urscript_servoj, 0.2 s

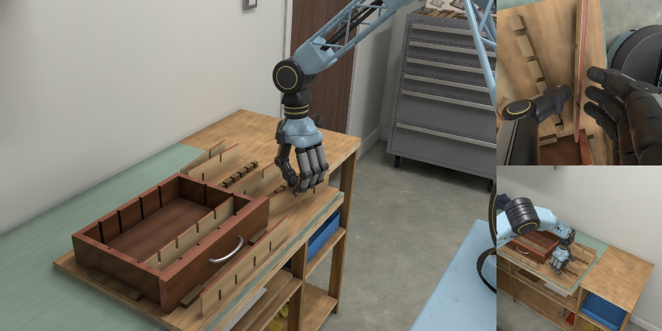R joints 55 45 40 105 -37 52 -164, 617 -275 77, -12 3 -99, -97 19 12, 17, tips 0 -21 175, 30 19 178, 0 19 178, -30 19 178. Torso joints 467. Base. Camera 60 725 700, 52 -72 -45, -81 -59 1
servoj([0.9607, 0.7932, 0.7005, 1.8286, -0.6545, 0.9058, -2.8632])
rq_move(227)
set_thumb([0.000, -0.021, 0.175])
set_index([0.030, 0.019, 0.178])
set_middle([0.000, 0.019, 0.178])
set_ring([-0.030, 0.019, 0.178])
set_torso([0.467])
set_base([0.000, 0.000, 0.0000])

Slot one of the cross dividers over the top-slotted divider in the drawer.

servoj([0.9592, 0.7959, 0.6959, 1.8336, -0.6609, 0.8949, -2.8579])
set_thumb([0.000, -0.022, 0.175])
set_base([0.000, 0.000, 0.0003])
